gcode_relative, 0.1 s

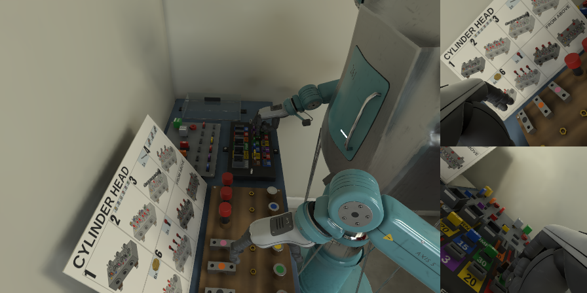R 295 -279 30, 33 0 -94, 94 0 33, 0, tips 21 44 80, 17 48 125, 6 44 74. L 305 274 147, -3 0 -100, -100 0 3, 96, tips 15 12 123, 21 -106 124, 4 -106 125. Base. Camera 374 547 647, 6 -76 -64, -100 -8 0

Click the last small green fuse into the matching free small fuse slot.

T1 G91 G1 X0.0 Y0.0 Z1.5
